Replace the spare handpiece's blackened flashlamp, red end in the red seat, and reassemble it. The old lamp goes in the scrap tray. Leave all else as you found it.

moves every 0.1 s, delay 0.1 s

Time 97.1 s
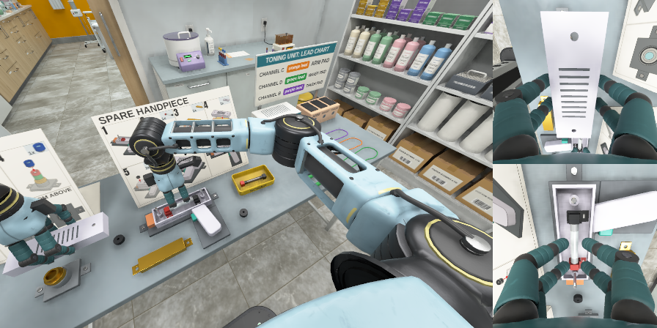C546 R452610323500600500548500413017t519484631i519517631m481516631r481484631e528559324 L397603290500600500452500588052t518533631i519465631m481465631r481533631e380560216

R491495442t500499500r500499500
R489507430
R490519429m500501500
R492527436
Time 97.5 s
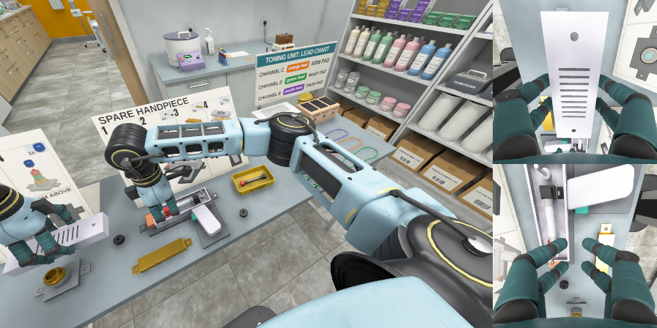C546 R448610306500600501549500413018t519483631i519517631m481517631r481483631e522560321 L397603290500600500452500588052t518533631i519465631m481465631r481533631e381560216

R495530454
R498528472
R500518488
R501509496
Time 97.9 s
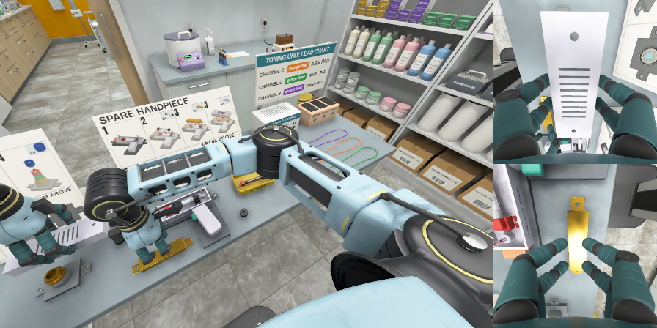C546 R446620291500600500549500413018t519483631i519517631m481518631r481483631e517565318 L397603290500600500452500588052t518533631i519465631m481465631r481533631e381560216

hold
hold
hold
R501501499t500493500i500507500m500506500r500493500
R501503500t500487500i500513500m500512500r500487500
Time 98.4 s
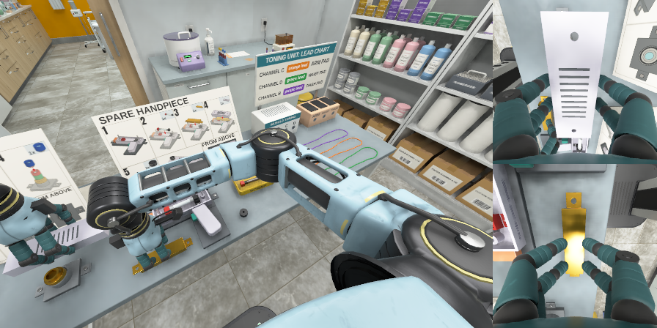C546 R446621291500600500549500413020t519482631i519518631m481518631r481482631e517565318 L397603290500600500452500588052t518533631i519465631m481465631r481533631e381560216

R501504500
R501505500
R501505499m500504500
R501506499
